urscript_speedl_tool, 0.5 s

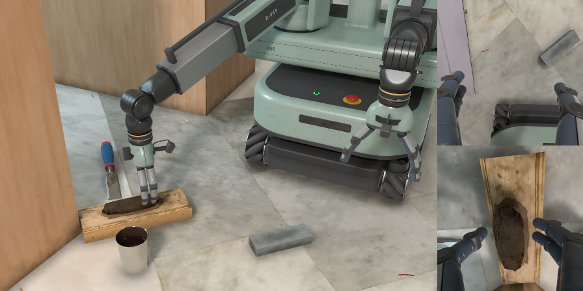R -187 753 1048, 1 100 -1, 32 -1 -95, 66, tips 0 -42 146, 12 41 147, -12 41 147. L 345 569 888, 0 100 0, -90 0 44, 126, tips 0 75 145, 12 -74 147, -12 -74 147. Camera 830, 0 51 86, 100 0 0

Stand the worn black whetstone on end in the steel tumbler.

speedl(in_tool([-0.001, 0.002, 0.037, 0.00, 0.00, 0.00]), a=5) # right
rq_move(125) # right
set_thumb([0.000, 0.004, 0.000]) # right
set_index([0.000, -0.004, 0.000]) # right
set_middle([0.000, -0.005, 0.000]) # right
speedl(in_tool([0.000, 0.000, 0.000, 0.00, 0.00, 0.00]), a=5) # left
rq_move(0) # left
set_thumb([0.000, 0.000, 0.000]) # left
set_index([0.000, 0.000, 0.000]) # left
set_middle([0.000, 0.000, 0.000]) # left
